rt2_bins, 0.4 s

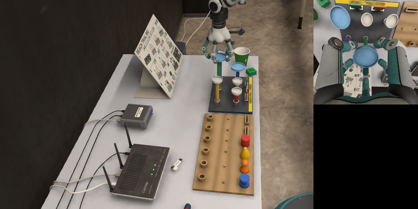R 569 -302 220, 0 0 -100, 78 63 0, 73, tips 0 -44 145, 42 -14 146, 26 36 146, -26 36 146, -42 -13 146. Base. Camera 464 1168 1087, 22 -76 -61, -97 -20 -10

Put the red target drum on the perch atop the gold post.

0 127 132 140 128 128 128 131 128 129 128 126 129 128 127 127 128 129 127 128 130 128 128 128 128 128
